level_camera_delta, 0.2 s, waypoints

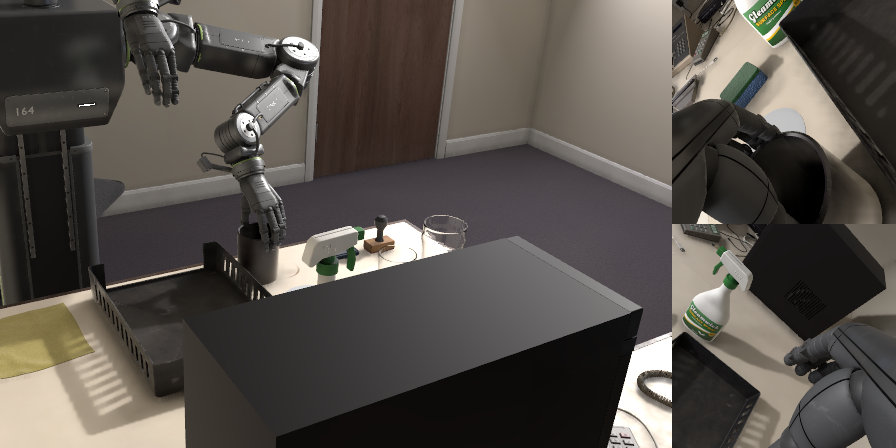R -258 360 1235, 0 100 0, 53 0 -85, 81, tips 13 -10 103, 18 89 104, 3 90 105, -11 90 102, -24 88 86. L -112 682 1382, 0 100 0, -60 0 80, 76, tips 12 6 104, 18 -82 106, 3 -82 105, -11 -79 102, -23 -79 90. Camera 773, 3 42 91, 100 -6 0

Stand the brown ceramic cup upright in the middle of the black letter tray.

R500499500500500500500 L500467500500501500485t501466502i499516501m501514499r500505500l500501501
